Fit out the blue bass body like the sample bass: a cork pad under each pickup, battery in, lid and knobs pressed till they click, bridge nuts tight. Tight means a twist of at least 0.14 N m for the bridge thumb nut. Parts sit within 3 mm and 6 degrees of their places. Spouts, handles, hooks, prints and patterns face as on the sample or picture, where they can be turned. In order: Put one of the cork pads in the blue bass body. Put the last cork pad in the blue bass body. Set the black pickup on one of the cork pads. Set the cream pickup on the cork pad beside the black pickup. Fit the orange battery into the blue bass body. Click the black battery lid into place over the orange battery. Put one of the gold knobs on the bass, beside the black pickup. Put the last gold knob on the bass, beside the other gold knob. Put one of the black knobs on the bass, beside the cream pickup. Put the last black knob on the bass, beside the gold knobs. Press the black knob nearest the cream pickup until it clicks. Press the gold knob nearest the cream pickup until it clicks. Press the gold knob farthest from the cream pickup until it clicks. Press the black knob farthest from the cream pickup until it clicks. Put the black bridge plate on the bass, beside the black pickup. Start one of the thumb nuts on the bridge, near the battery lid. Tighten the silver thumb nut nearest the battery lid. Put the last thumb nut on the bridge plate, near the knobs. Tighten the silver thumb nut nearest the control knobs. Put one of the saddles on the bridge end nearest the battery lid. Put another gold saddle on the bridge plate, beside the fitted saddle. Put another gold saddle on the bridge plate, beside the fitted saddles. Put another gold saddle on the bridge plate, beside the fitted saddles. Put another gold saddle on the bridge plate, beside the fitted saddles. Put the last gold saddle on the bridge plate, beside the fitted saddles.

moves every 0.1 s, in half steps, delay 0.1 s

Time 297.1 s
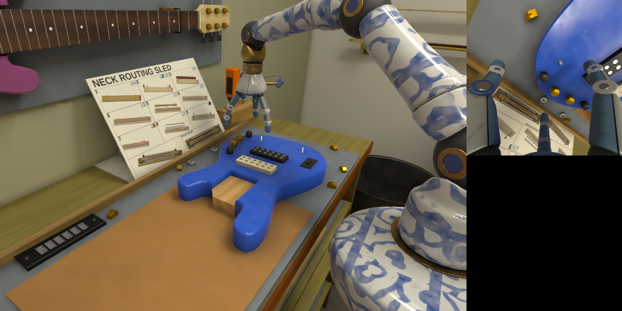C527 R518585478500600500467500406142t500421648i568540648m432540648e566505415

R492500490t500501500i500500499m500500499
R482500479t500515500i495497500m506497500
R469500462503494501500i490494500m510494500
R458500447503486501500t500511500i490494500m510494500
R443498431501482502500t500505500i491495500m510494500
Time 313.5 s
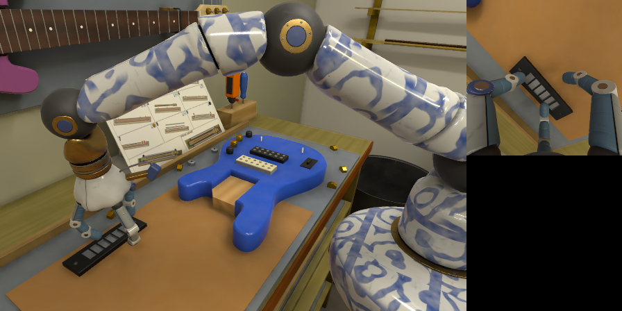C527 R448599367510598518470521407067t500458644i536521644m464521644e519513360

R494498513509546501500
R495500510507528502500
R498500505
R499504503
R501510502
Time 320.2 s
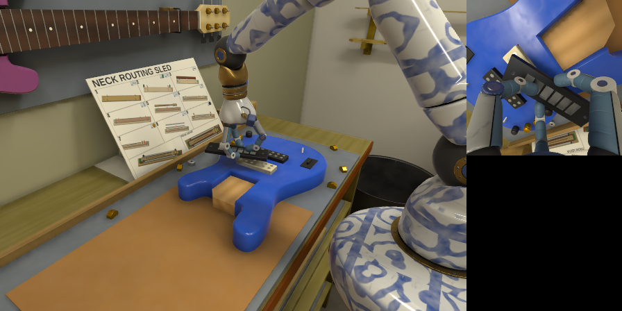C527 R512589432514599497404514524037t500482630i529508635m471507635e554486385

R592498584499538496500
R588500579499532496500
R576500570499524498500
R563498556499512498500
R547498543501504497500i479497490m521497490
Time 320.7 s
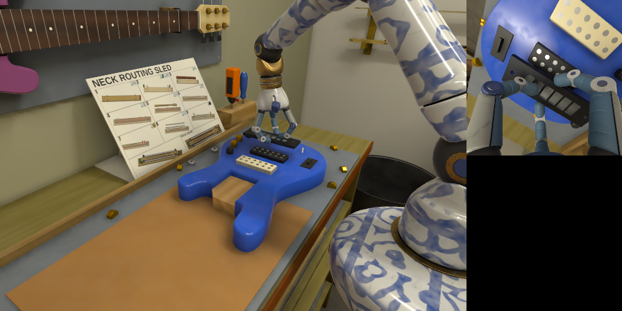C527 R537589454514599490418517554037t500482630i529508635m471507635e560489396

R534498528i479497491m521497491
R518502515t500499500
R506510506
R500512500t500501500i478496490m522497490
R499508498t500501500
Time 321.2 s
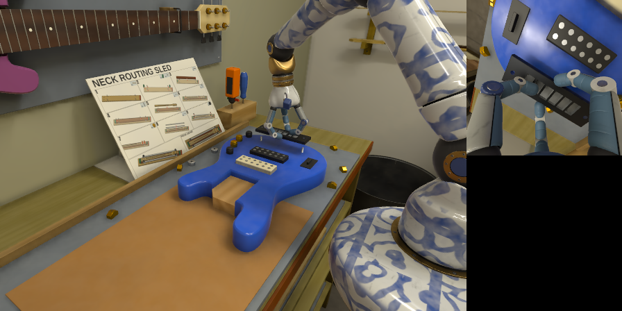C527 R545590460515598490419518556037t500481630i529508635m471507635e563491400

R500504500
Rt500499500i479497491m521498491
Rt500498501i481498492m519498492
Rt500497501m518499492
Ri482499493m518499493
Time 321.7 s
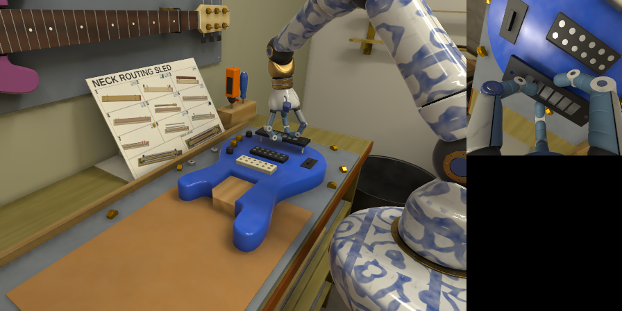C527 R545592460515598490419518555037t500481630i529508635m471508635e562492401

hold
Rt500501500i481498492m519498492
R499500498t500502499i480497491m520498491
R499504496501502502500i479497491m521497491
R499506496
R499506498m520498491
R500504500i480498491
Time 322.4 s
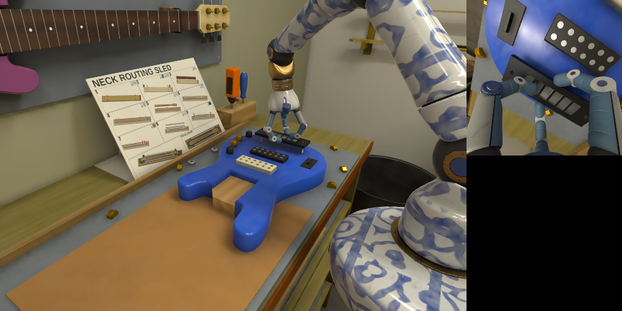C527 R544593460514599490419517556037t500481630i529508635m471507635e562492401

R500504500
R502506499
R500506500t500499501
R500506500
R500506500i480498492
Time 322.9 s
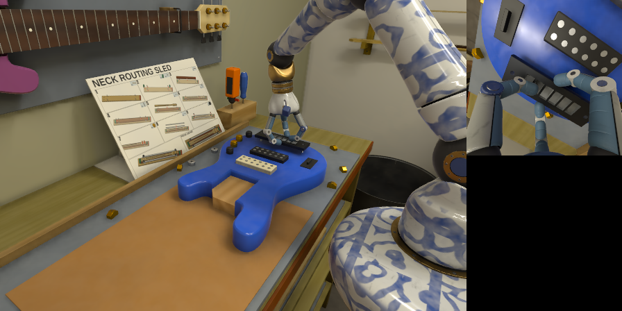C527 R544595460514599490419517556037t500481630i529508635m471508635e562492401

R500504500m519498492
R500504500
R500506500i481498492
R500506500
R500504500
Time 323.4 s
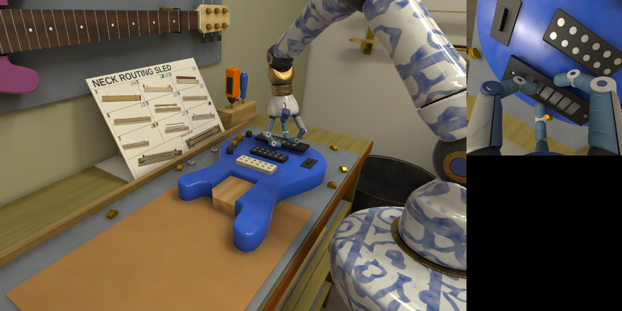C527 R544597460514599490419517556038t500480631i529508635m471508635e561493402

R500504500
R500506500
R500506500
R500504500
R501504497
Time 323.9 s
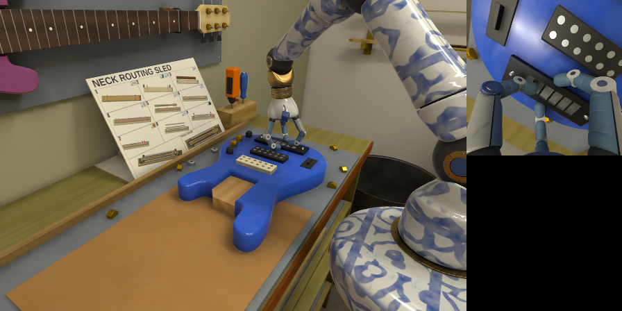C527 R544599460514599490419517556038t500480631i529508635m471508635e561494402

R501506497
R500506500
R500500500i480498492
Rm520498491
hold
hold
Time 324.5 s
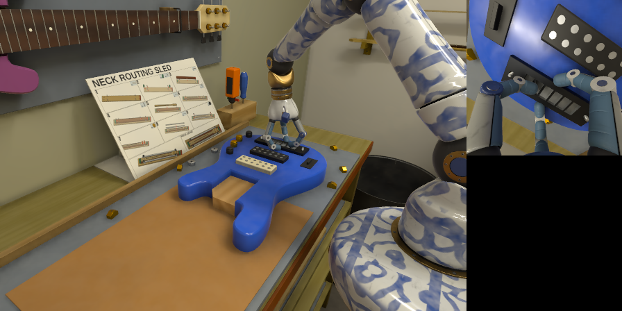C527 R544599460514599490419517556038t500480631i529507634m471507634e561494403

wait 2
R500498500t500501498i481497492m519496491
Rt500498500i484498495m516498494
R500494500t500490507i494503501m506503501
R500492500t500483510i503509505m497509505
R500490500t500485508i505510505m495510505
R500490500t500487505i505510504m495510504
R500490500t500495502i505509503m497508502
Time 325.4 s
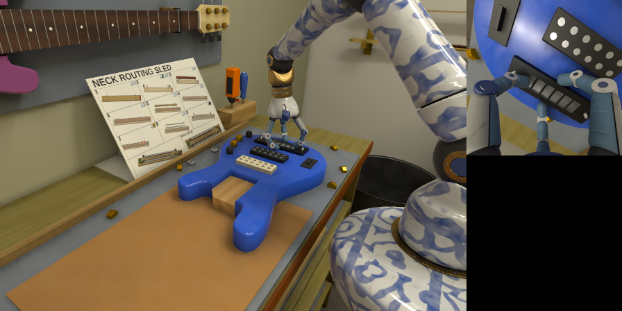C527 R544597460514599490419517556055t500465639i532515639m467515639e561493402

R500488500t500499500i501505501m500503500
R500484500t500499501i499501500
R501482502t500501499
R500472500498500501500
R500460500t500500499
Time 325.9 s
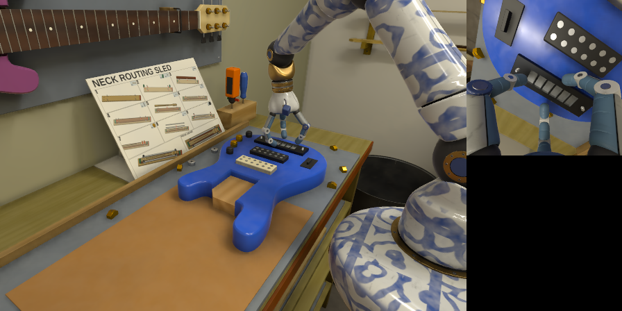C527 R544593460514599490419517556061t500462640i534520641m467520640e562492401

R500460500t500499501i500499500
R500468500t500499501
R500482500
hold
hold
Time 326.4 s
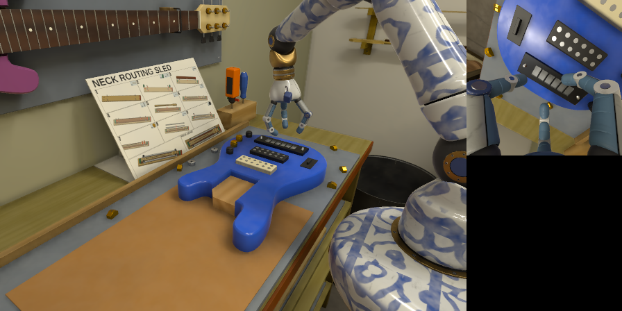C527 R544585460513599490419517556062t500461641i534520641m467520640e564489399

hold
Rt500498501i501501501m498501502
Rt500488506i510506505m490506506
Rt500472508i520511507m478512508
Rt500464505i529516506m470517506
Rt500470501i526515502m472516501
Rt500482498i519511499
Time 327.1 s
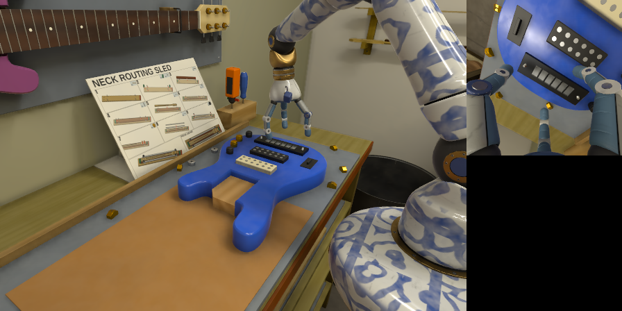C527 R544585460514599490419517556119t500430648i557532648m442534649e564489399

Rt500491498i510506498
hold
Rt500499500
Rt500506501i498499500m502499500
R491498499500496500500t500514500i493496500m507496500
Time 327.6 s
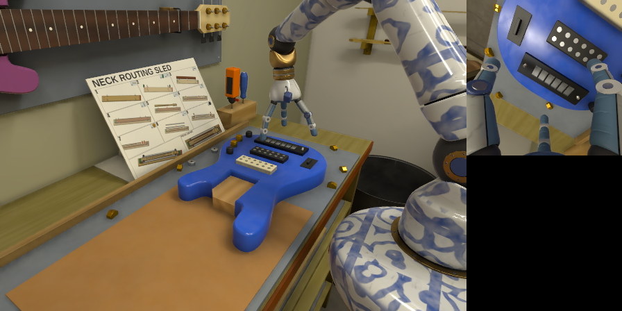C527 R544585460514599490419517556142t500417646i571541647m430541647e564489399

R480498497501492502500i490494500m510494500
R464500494499480504500t500509499i490495499m509494499
R449500493498464505500t500506500i491495500m509495500
R433500490496448508500t500505500i490495500m510494500
R419500487495436510500t500505500i489494500m511494500
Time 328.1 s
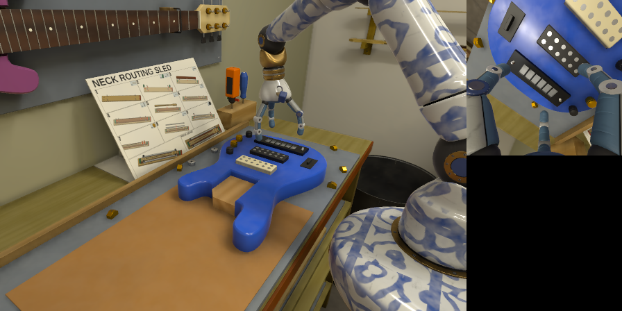C527 R535585459513599491409515538117t500433647i557533647m443533647e562490399

R410500486495424510500t500506500i490494500m510494500
R405500485496418512500t500507500i490494500m510494500
R405500483496412512500t500508500i490494500m510494500
R407500485496410512500t500508500i490494500m510494500
R407502485498410511500t500508500i490494500m510494500
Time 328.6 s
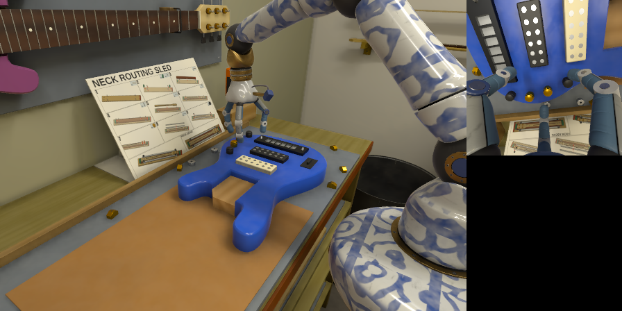C527 R510585455508600495407506463087t500443647i542525647m458524647e556495401

R407504485500412511500t500508500i490494500m510494500
R409508484502414510500t500508500i489494500m511494500
R410516486502418510500t500511500i489494500m511494500
R417528487503428508500t500512500i489494500m511494500
R426538489502440506500t500512500i490494500m510494500
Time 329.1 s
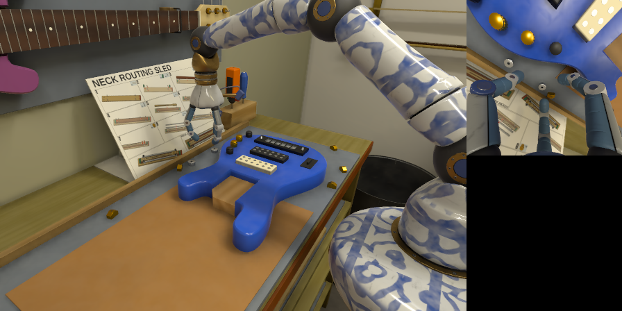C527 R485588451502600498462499407055t500457647i527516647m473516647e547506404

R448544491501456504500t500512500i495497500m505497500
R468546494501472504500t500512500i496498500m504498500
R484536497501486504500t500509500i499499500
R496524499t500502499i494496498m506496498
R500518500t500502500i499499500m501500500
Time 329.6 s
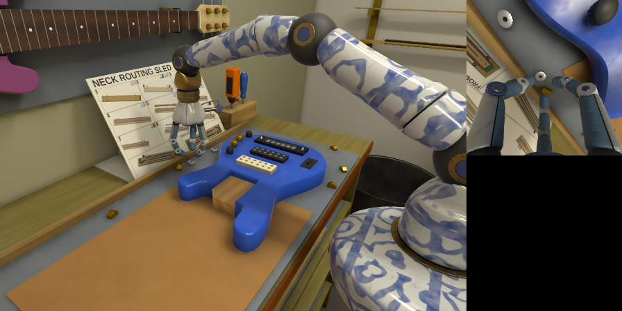C527 R474598450500600500492500400033t500473647i520512647m480512647e540517406

R502516499i498499499m501499499
R500512500t500506499i496498498m504498498
R500506500t500503500i501501500m498501500
R500502500t500502499i498499499m502499499
Rt500500501i503502502m497502502
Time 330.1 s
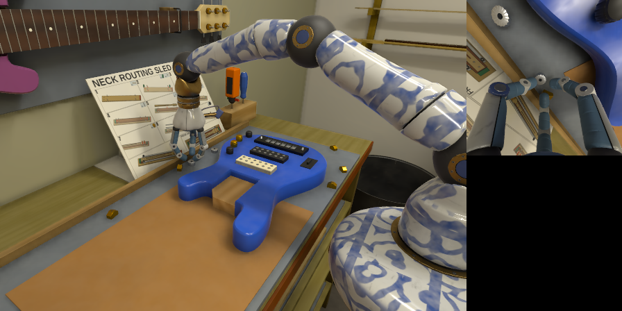C527 R474602450500600500492500400024t500478646i516509645m483510645e539519406

Rm498501501
hold
hold
Ri501500500
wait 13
R500502506
R502506512
R502516512
R501524508502502499500
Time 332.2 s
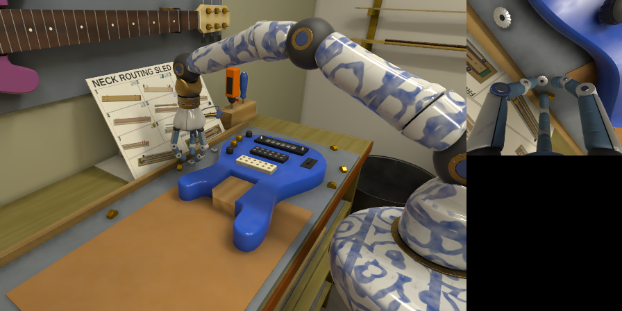C527 R474603451500600500492500400028t500477647i519511647m481511647e539520407

R501522504
R500512500500500500500
hold
hold
Rt500506500i495497500m504498500
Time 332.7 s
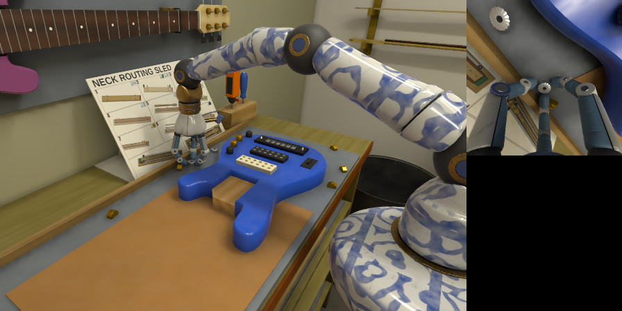C527 R474607452500600500491500400028t500477647i519511647m481511646e538522407

hold
Rt500506499m504498500
Rt500502499i498499499m501499500
Rt500504498i494497497m505497498
Rt500507497i491495495m508495496
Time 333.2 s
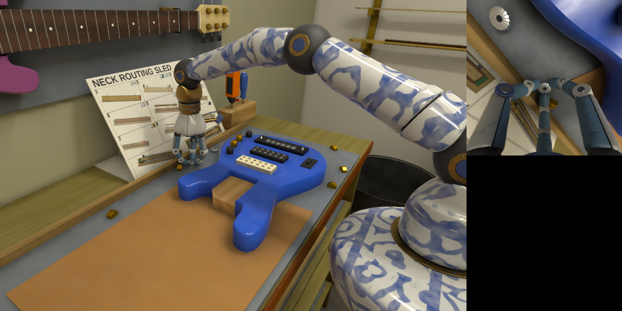C527 R474607452500600500491500400019t500483647i515509647m484509647e538522407

R500498500
R500492500
R500484500
R502478499m508496496
R506466500500496500500
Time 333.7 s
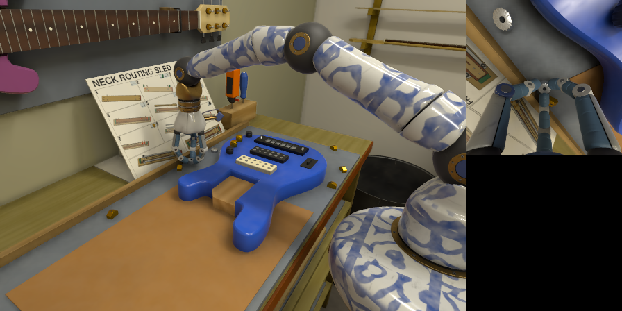C527 R474605452500600500491500400017t500484646i514508646m485509646e539522407

R513450502500490500500
R533440503500486500500
R563438503500482500500
R588448502499478498500
R603464503499476498500
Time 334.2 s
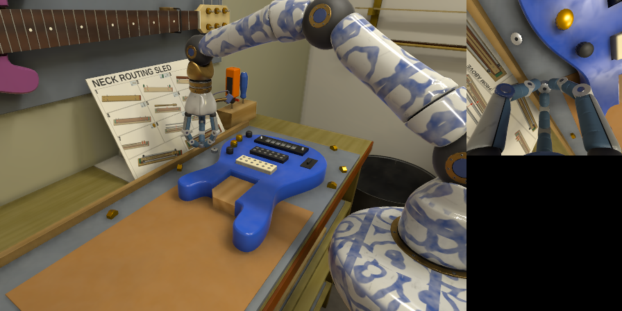C527 R484591453499600501503501400016t500484646i514508646m486509646e546510406

R610478505497474499500
R614490504498474501500
R614496504500472500500
R614498504499472498500
R614498504499474498500
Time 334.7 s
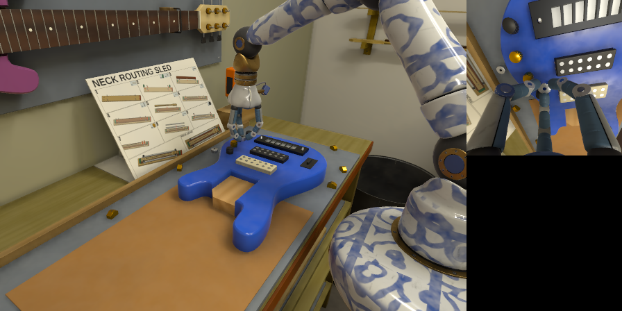C527 R514587453499600501528501404016t500484646i514508646m486509646e568492404

R614498504497476499500
R610498505497478499500
R608500504499480498500
R594500502499484498500e562486490
R577498502500488500500e563494498
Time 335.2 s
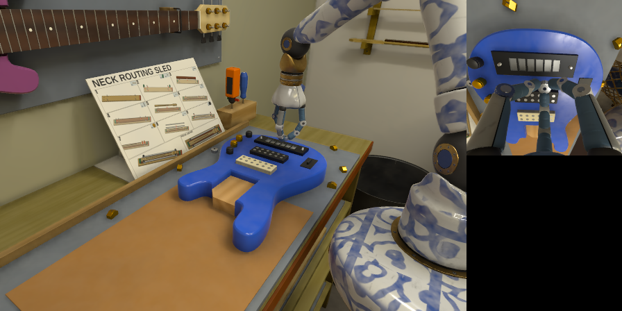C527 R545587454500600500548500412016t500484646i514508646m486509646e585483399

R559500504e551498499
R537500502e532500499
R522504501499500498500i493497497m508495496e518504504
R508510499e512506509
R502512499e509508512
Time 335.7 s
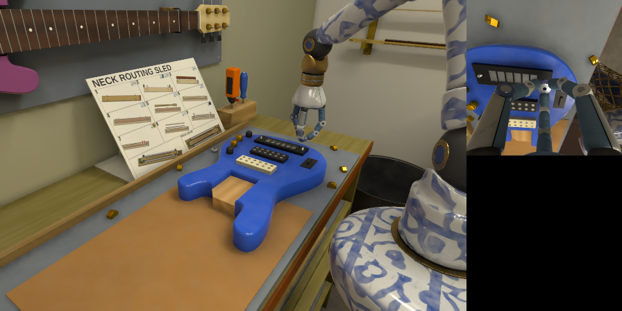C527 R556587454500600500551500414017t500484646i514508646m486509646e597482398

R500510500e508508510
hold
hold
R498500501
hold
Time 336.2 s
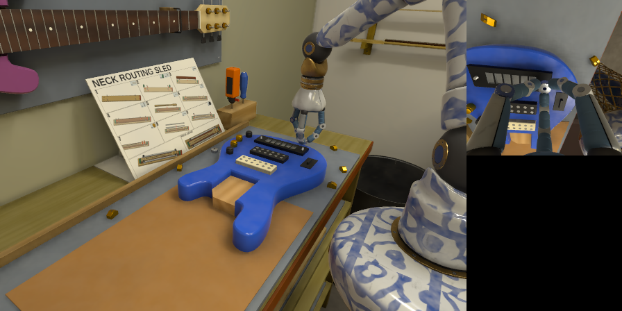C527 R556589454500600500551500414017t500484646i514508646m485509646e599484400

R500500500
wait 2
R499500498
R501502496498500501500e508504504
R500504494e512506509
R499504492497500499500e511506507
